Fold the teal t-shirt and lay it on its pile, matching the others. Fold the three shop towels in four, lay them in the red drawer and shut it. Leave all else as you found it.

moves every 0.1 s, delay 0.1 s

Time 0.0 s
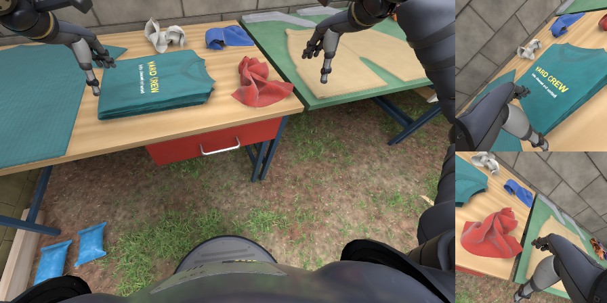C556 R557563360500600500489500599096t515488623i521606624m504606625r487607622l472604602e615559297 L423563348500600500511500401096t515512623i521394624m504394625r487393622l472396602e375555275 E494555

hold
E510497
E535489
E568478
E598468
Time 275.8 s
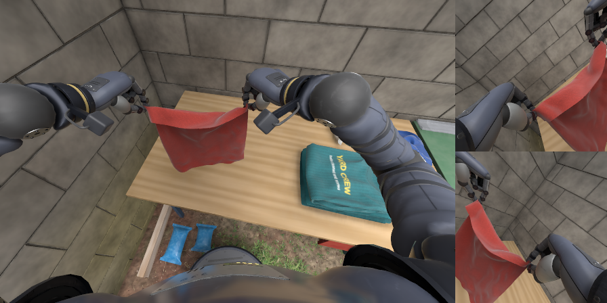C556 R510573333479591536455458579000t510542622i517553624m507545563r490543556l478542551e596589302 L445574334514591539470542414000t514458622i517448625m507455563r490457556l478458551e364562251 E495555

R467509486492500495500 L468512503491499503500
R470510489492500496500e465489518 L471513503491499503500
R473511491492500496500e475484515 L473514504491499503500
R476512493492500495500e480483513 L475515505491499503500
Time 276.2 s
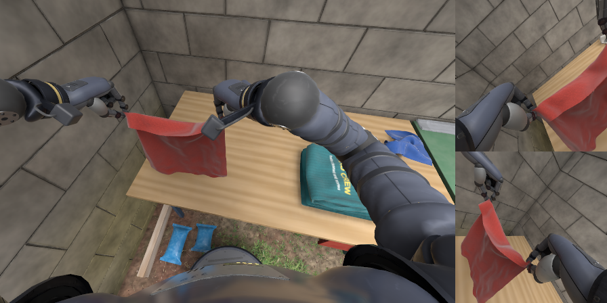C556 R495577326486596525452471583000t510542622i517553624m507545563r490543556l478542551e577586312 L429580334509596527470528409000t514458622i517447625m507455563r490457556l478458551e362558243 E495555

R478513496491500495500e484484511 L478517505491499503500
R481514498491500496500e488485508 L481518506491499503500
R485514499492499496500e492486506 L485517506491499503500
R489515500492499496500e495487505 L489517505492499504500
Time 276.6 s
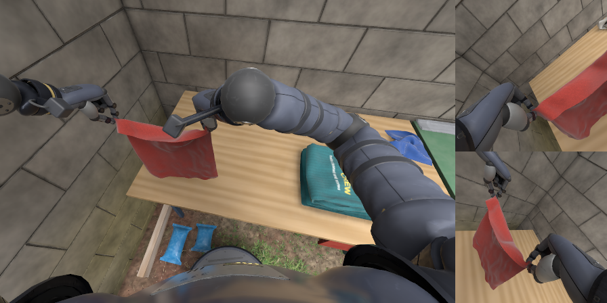C556 R486583324493599512451486586000t510542622i517553624m507545563r490543556l478542551e569578317 L419588336505599513470514406000t514458622i517447625m507455563r490457556l478458551e362559243 E495555

R492516501493500496500e497489504 L492518504492499504500
R494516502494501496500e496497502 L494519504493499503500
R498518506496501498500e501505498 L497521507496500501500
R502522511498501500500e508510495 L500524511
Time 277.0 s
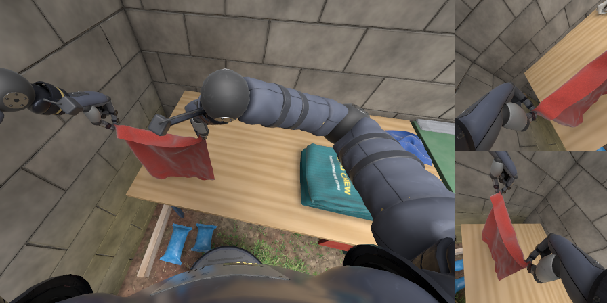C556 R482590324500600501450499587000t510542622i517553624m507545563r490543556l478542551e567574318 L415596337500600501471501404000t514457622i517447625m507455563r490457556l478458551e363561248 E495555

R505524516500502500500 L503525516
R506525519500502500500 L506526520
R506524520501502501500 L505525521501499500500
R506523520503503501500 L504524519502499500500
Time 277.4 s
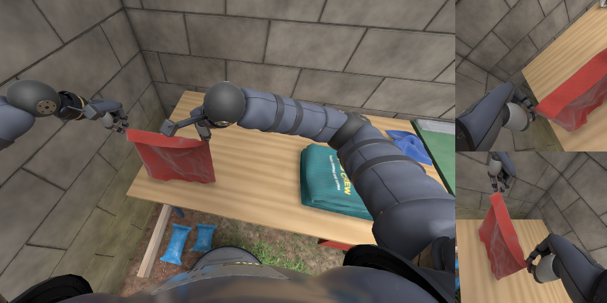C556 R483601330500600500452500588000t510542622i517553624m507545563r490543556l478542551e571579316 L416607344500600500471500404000t514457622i517447625m507455563r490457556l478458551e366566253 E495555

R505522518504504501500 L504522518503500500500
R505522518503504502500e507516491 L504522518504500499500
R505522519503504502500 L504522519504500499500
R505522521504504502500 L504522521504500499500
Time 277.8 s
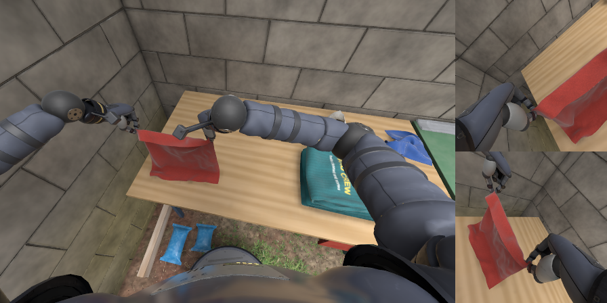C556 R485611339499600504457496590000t510542622i517553624m507545563r490543556l478542551e575585313 L417617353501600504471504404000t514457622i517447625m507455563r490457556l478458551e369572259 E495555

R505522521504504501500 L505522522504500499500e509510512
R505521521504504501500 L505521521504500499500
R505520522504504502500 L504519522504500499500
R506520522504503502500 L504519522504500499500
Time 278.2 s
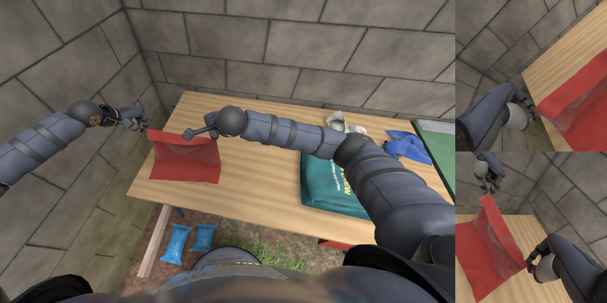C556 R487621348497600509462490592000t510542622i517553624m507545563r490543556l478542551e577589310 L419627362503600509471510405000t514457622i517447625m507455563r490457556l478458551e373578264 E495555

R506518523504503502500 L505517523504500499500
R506516523503504501500 L505516523504500499500
R506514524502503501500 L505515524
R505513525502502501500 L505514524502500500500
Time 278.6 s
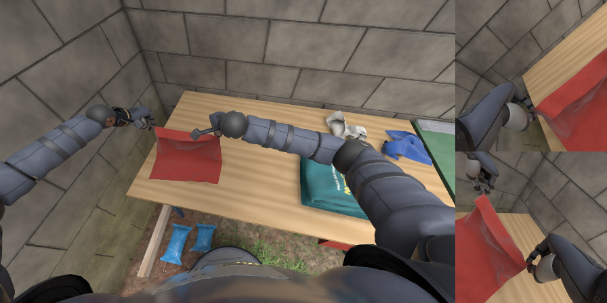C556 R490629359495599515468485593000t510542622i517553624m507545563r490543556l478542551e578593307 L421635373505599515471515406000t514458622i517447625m507455563r490457556l478458551e379583270 E495555

R505511523 L506510524
R504508520e499497503 L505508521
R503505516e499496503 L504505516
R503503511e499498502 L502503511
